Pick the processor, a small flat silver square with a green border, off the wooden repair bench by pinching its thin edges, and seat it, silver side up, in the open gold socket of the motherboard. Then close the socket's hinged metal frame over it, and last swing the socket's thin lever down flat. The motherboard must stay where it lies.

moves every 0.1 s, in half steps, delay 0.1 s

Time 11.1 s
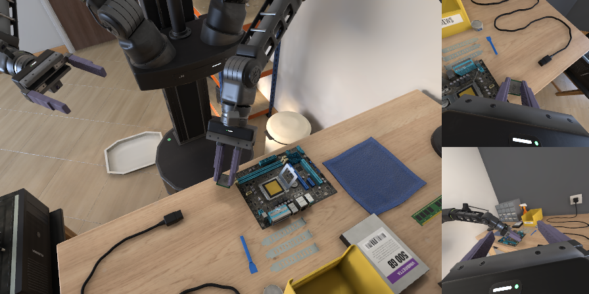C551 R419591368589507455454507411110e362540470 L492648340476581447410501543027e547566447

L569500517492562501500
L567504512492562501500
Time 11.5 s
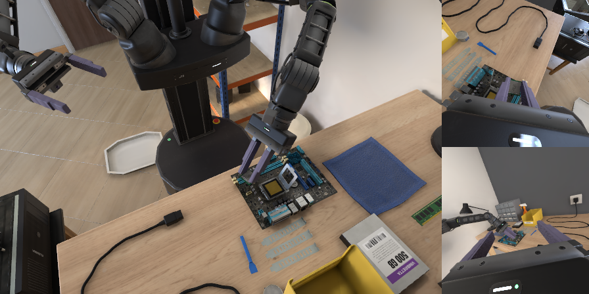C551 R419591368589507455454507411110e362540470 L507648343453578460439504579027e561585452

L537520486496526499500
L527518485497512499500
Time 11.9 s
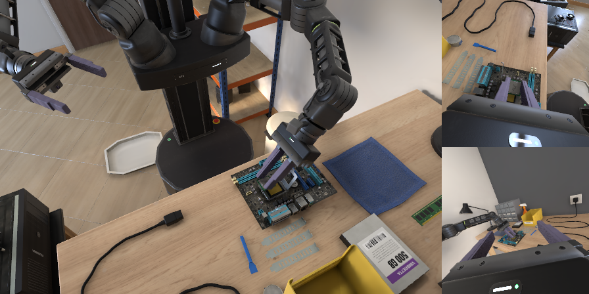C551 R419591368589507455454507411110e362540470 L517652340444577470458505591027e555595446

L506502498
hold
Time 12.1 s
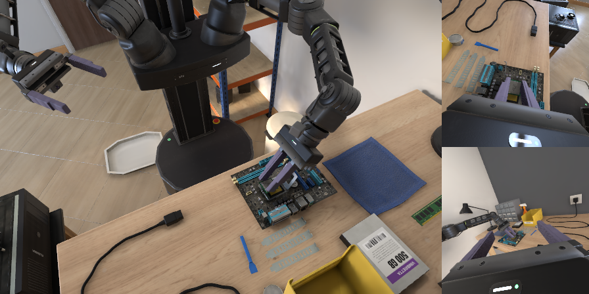C551 R419591368589507455454507411110e362540470 L518653339444577470458505591027e554596444

hold
L501498502
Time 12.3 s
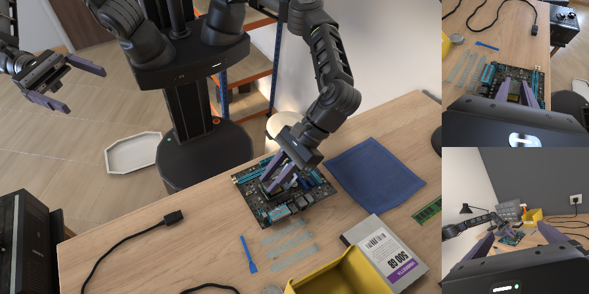C551 R419591368589507455454507411110e362540470 L518653339444577469458506591027e554596444

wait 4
L505500503
L509502503
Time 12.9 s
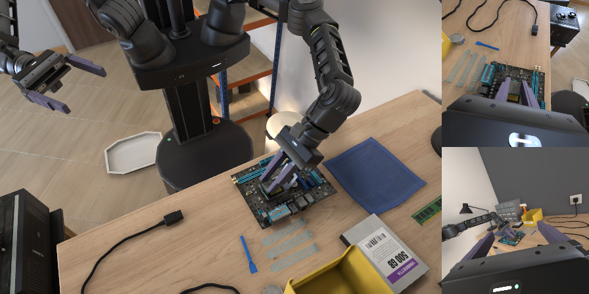C551 R419591368589507455454507411110e362540470 L518653339445577469458506591027e554596444

L512504504
L513506506
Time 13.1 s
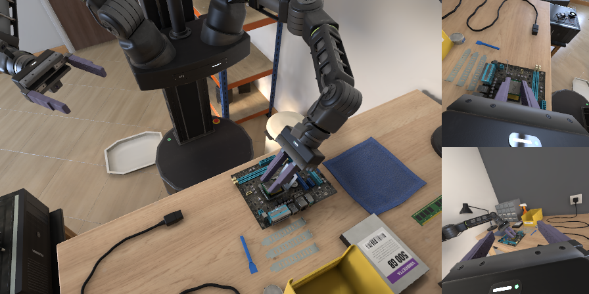C551 R419591368589507455454507411110e362540470 L519654339445577469458506591027e554596444

L510508505
L506506504
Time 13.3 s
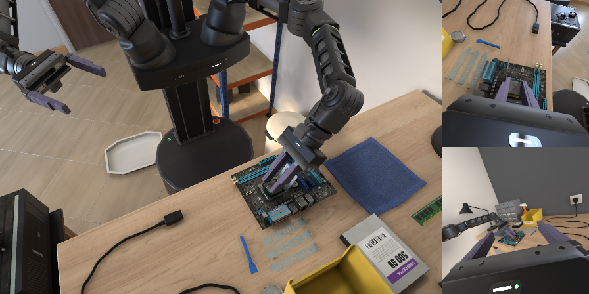C551 R419591368589507455454507411110e362540470 L520655339444577469458506591027e554597445

L503504503
L501504502
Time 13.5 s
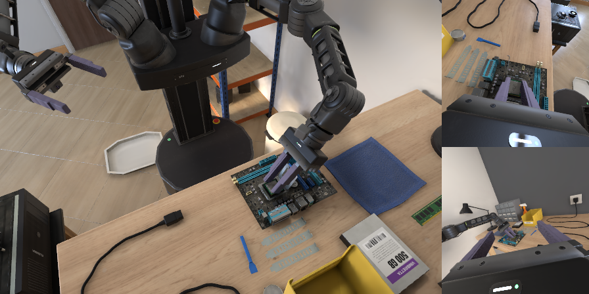C551 R419591368589507455454507411110e362540470 L521655339444577469458506591027e554597445

L499502504
L501500508
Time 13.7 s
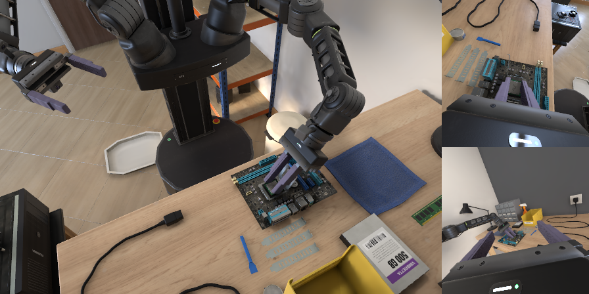C551 R419591368589507455454507411110e362540470 L521656339445577469458506591027e554597445

L502500508505500496500
L499502504512500492500
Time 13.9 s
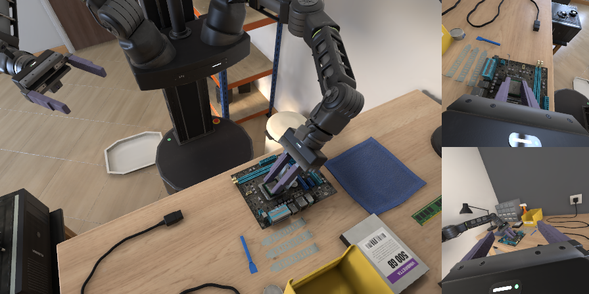C551 R419591368589507455454508411110e362540470 L521656340445577469458506590027e555597445

L500504500515500489500
L500504500513500489500
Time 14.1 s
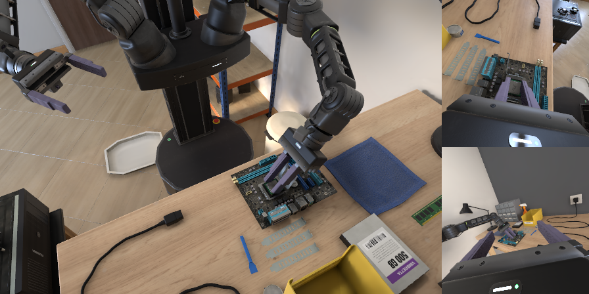C551 R419591368589507455454507411110e362540470 L521657340447580473458503591027e552596443

L498500501
L499500503501500497500
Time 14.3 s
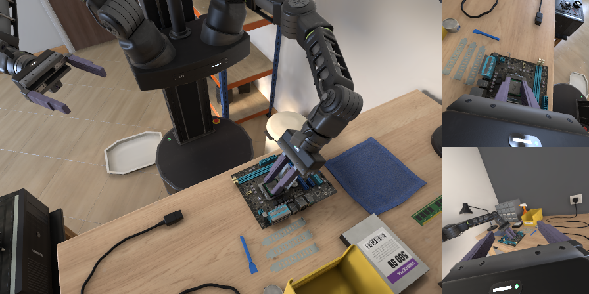C551 R419591368589507455454508411110e362540470 L521657340450584477458500591027e547595440

hold
L501498502
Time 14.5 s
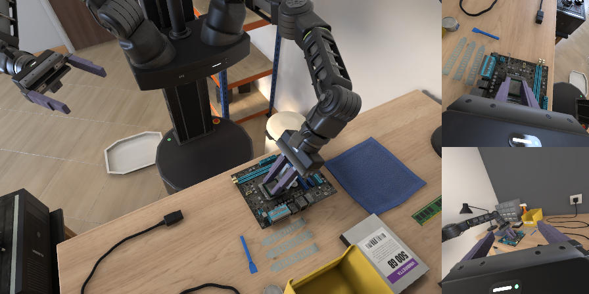C551 R419591368589507455454507411110e362540470 L521657340451584478458500591027e546595439

hold
hold
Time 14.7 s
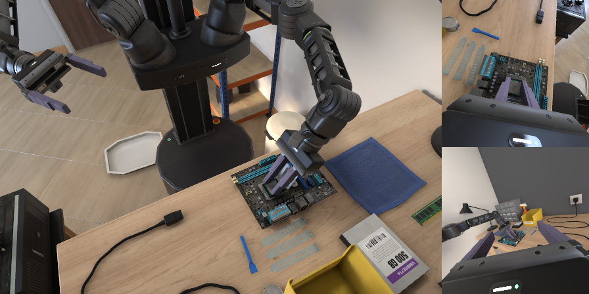C551 R419591368589507455454507411110e362540470 L521657340451584478458500591027e546595439

L501500502500500500513
hold
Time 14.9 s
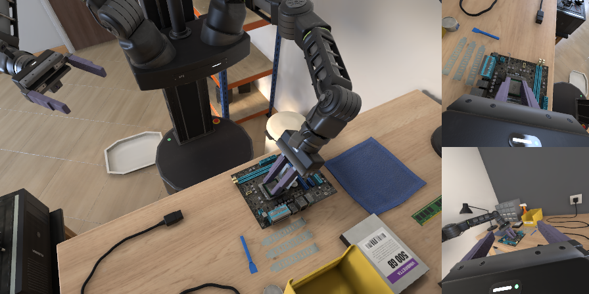C551 R419591368589507455454507411110e362540470 L521657340451584478458500591027e546595439

hold
hold
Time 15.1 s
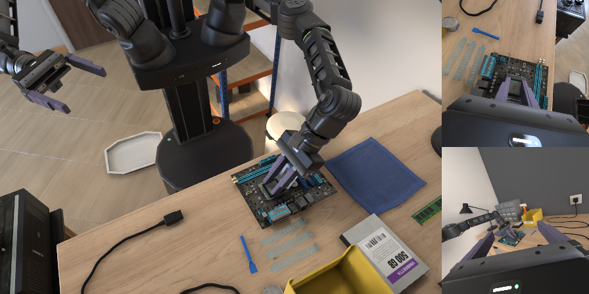C551 R419591368589507455454507411110e362540470 L521657340451585478458500591027e546595439

hold
L501498502
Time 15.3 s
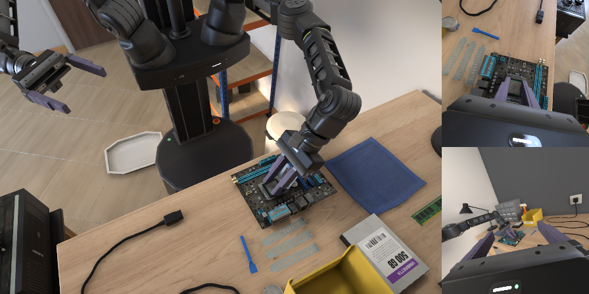C551 R419591368589507455454507411110e362540470 L521657340451585478458500591033e546595439

hold
L501492502497500497500
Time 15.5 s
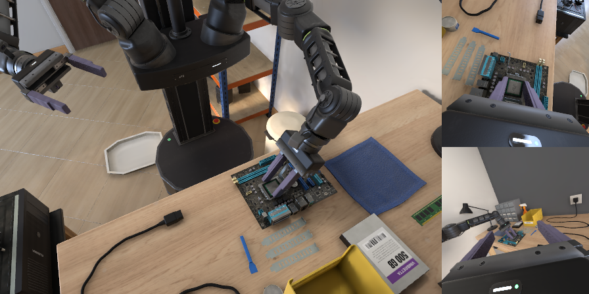C551 R419591368589507455454507411110e362540470 L521657340451585478458500591040e546595439

L499486504494500494500
L499474509489500491500
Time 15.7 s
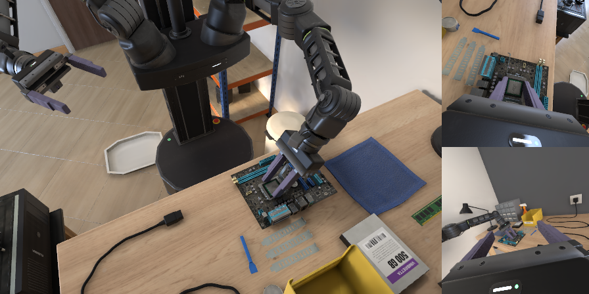C551 R419591368589507455454508411110e362540470 L521657339452585477458501591040e547595439

L496462514483500487500
L495456516477500482500
